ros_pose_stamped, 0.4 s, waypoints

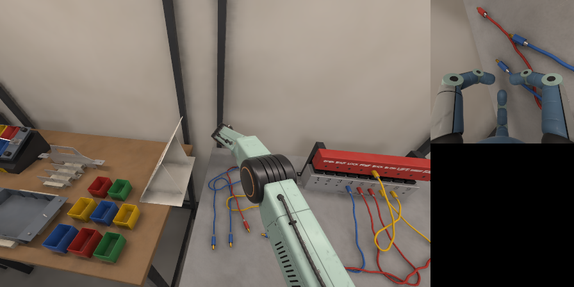R 709 142 921, 34 -53 -78, -42 66 -63, 28, tips 0 -22 133, 19 11 132, -19 11 132. Base. Camera 53 222 1565, 75 11 -66, 14 -99 0
pose: {position: {x: 0.7091, y: 0.1418, z: 0.9207}, orientation: {x: -0.266, y: 0.905, z: -0.319, w: 0.096}}
gripper: {position: 0.0280}
thumb: {thumb_x: 0.0000, thumb_y: -0.0222, thumb_z: 0.1330}
index: {index_x: 0.0188, index_y: 0.0109, index_z: 0.1324}
middle: {middle_x: -0.0192, middle_y: 0.0108, middle_z: 0.1324}
base: {forward: 0.0000, left: 0.0000, turn_left: 0.000}

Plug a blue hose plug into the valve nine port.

pose: {position: {x: 0.7249, y: 0.1178, z: 0.8996}, orientation: {x: -0.262, y: 0.906, z: -0.320, w: 0.095}}
gripper: {position: 0.0282}
index: {index_x: 0.0185, index_y: 0.0107, index_z: 0.1326}
middle: {middle_x: -0.0194, middle_y: 0.0108, middle_z: 0.1325}
base: {forward: -0.0001, left: -0.0002, turn_left: 0.000}
